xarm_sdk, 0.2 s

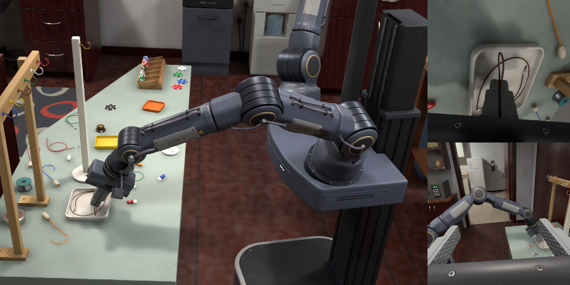R 319 -251 451, 28 96 -7, 96 -28 2, 110. L 718 168 26, 41 -26 -87, 89 -8 45, 1. Camera 713 1367 924, -21 -83 -52, -98 21 5
right.set_servo_cartesian([319.5, -250.6, 451.4, 160.5, -85.8, 93.1])
right.set_gripper_position(850)
left.set_servo_cartesian([718.3, 167.9, 25.8, 153.0, 11.6, 79.1])
left.set_gripper_position(5)

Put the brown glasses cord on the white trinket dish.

right.set_servo_cartesian([319.5, -250.6, 451.4, 159.8, -85.7, 93.8])
left.set_servo_cartesian([724.9, 159.0, 25.9, 153.0, 11.5, 79.1])
left.set_gripper_position(0)
